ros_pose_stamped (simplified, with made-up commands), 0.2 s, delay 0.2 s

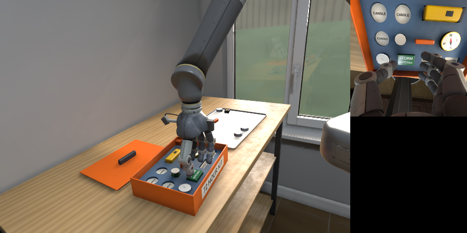R 430 319 91, 0 0 -100, 58 -81 0, 59, tips 0 -42 176, 30 39 178, 0 40 178, -30 40 177. Base. Camera -116 608 484, 86 -37 -35, -42 -90 -9
pose: {position: {x: 0.4303, y: 0.3191, z: 0.0907}, orientation: {x: 0.952, y: 0.307, z: 0.001, w: 0.002}}
gripper: {position: 0.0592}
thumb: {thumb_x: 0.0000, thumb_y: -0.0425, thumb_z: 0.1759}
index: {index_x: 0.0303, index_y: 0.0392, index_z: 0.1776}
middle: {middle_x: 0.0000, middle_y: 0.0400, middle_z: 0.1783}
ring: {ring_x: -0.0303, ring_y: 0.0395, ring_z: 0.1775}
base: {forward: 0.0000, left: 0.0000, turn_left: 0.000}

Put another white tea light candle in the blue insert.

pose: {position: {x: 0.4750, y: 0.2466, z: 0.1089}, orientation: {x: 0.952, y: 0.307, z: 0.000, w: 0.001}}
gripper: {position: 0.0451}
thumb: {thumb_x: 0.0000, thumb_y: -0.0351, thumb_z: 0.1759}
index: {index_x: 0.0303, index_y: 0.0322, index_z: 0.1784}
middle: {middle_x: 0.0000, middle_y: 0.0322, middle_z: 0.1783}
ring: {ring_x: -0.0303, ring_y: 0.0325, ring_z: 0.1782}
base: {forward: -0.0001, left: 0.0000, turn_left: 0.000}
